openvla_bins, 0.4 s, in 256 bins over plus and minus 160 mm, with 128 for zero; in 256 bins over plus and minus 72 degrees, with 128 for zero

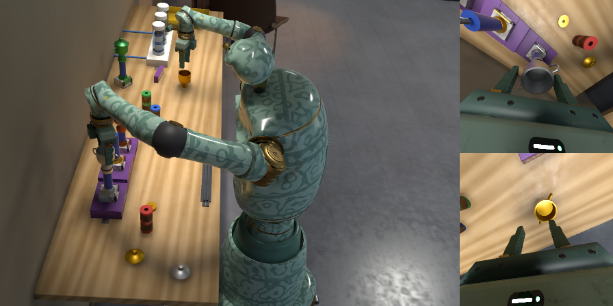R -195 -391 2221, -9 77 63, 31 -58 75, 50. L -384 2 1588, -9 77 63, 44 59 -67, 70. Base. Camera 1259, 9 -77 -63

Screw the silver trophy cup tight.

128 128 128 128 128 128 115 128 128 128 128 128 128 107 128 128 128
